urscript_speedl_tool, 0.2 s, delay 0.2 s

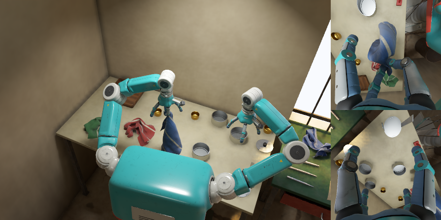R 377 1124 987, 0 100 1, -96 0 28, 126, tips 0 -73 123, 72 0 123, 0 72 123, -72 0 123. L 6 1108 1085, 0 100 0, 24 0 -97, 0, tips 0 10 121, 75 0 122, 0 -1 124, -75 0 122. Base. Camera 1460, 0 71 71, 100 0 0

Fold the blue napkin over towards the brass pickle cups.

speedl(in_tool([0.000, 0.000, 0.000, 0.00, 0.00, 0.00]), a=5) # right
rq_move(0) # right
set_thumb([0.000, 0.000, 0.000]) # right
set_index([0.000, 0.000, 0.000]) # right
set_middle([0.000, 0.000, 0.000]) # right
set_ring([0.000, 0.000, 0.000]) # right
speedl(in_tool([0.004, 0.002, 0.000, 0.02, 0.02, 0.00]), a=5) # left
rq_move(255) # left
set_thumb([0.000, 0.000, 0.000]) # left
set_index([0.000, 0.000, 0.000]) # left
set_middle([0.000, 0.000, 0.000]) # left
set_ring([0.000, 0.000, 0.000]) # left
set_base([0.000, 0.000, 0.00])
